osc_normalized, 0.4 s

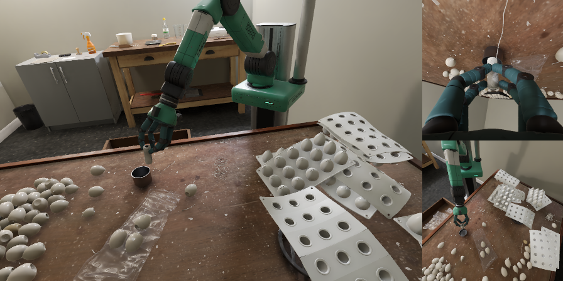R 720 -61 110, 59 -11 -80, -3 99 -15, 0, tips 18 -7 146, 18 6 146, -18 18 147, -18 -17 147. Camera 1090 487 520, -66 -53 -53, -59 81 -7

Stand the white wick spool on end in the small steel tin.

[0.148, -0.035, -0.010, 0.190, -0.042, -0.165, 1.00, 0.000, 0.000, 0.000, 0.000, 0.000, 0.000, 0.000, 0.000, 0.000, 0.000, 0.000, 0.000]
